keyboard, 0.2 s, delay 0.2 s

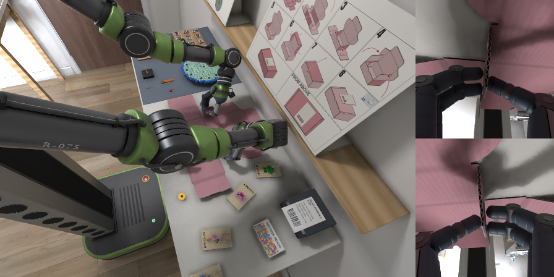R 82 683 360, -51 85 -16, 33 1 -95, 5, tips 0 -13 130, 12 10 131, -12 9 131. L 11 683 561, -50 85 -18, 33 -1 -94, 2, tips 0 9 130, 12 -11 131, -12 -9 131. Base. Camera 723, 3 85 53, 100 -3 0

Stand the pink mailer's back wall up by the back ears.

R> a1 w1 x5 thumb 0 2 -4 index 0 -1 -3 middle 0 -1 -3 L> x2 thumb 0 -7 -2 index 0 0 -2 middle 0 6 -1
